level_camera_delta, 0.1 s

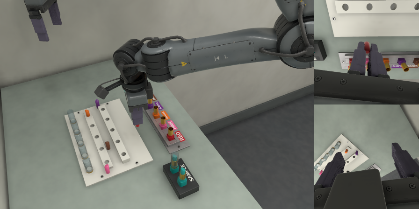R -340 404 781, 0 100 0, 11 0 99, 94. L -66 567 546, 0 100 0, -24 -1 97, 11. Base. Camera 668, -1 69 73, 100 1 0

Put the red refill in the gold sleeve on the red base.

R500500500500500500500 L557500499500480500499 B500500500
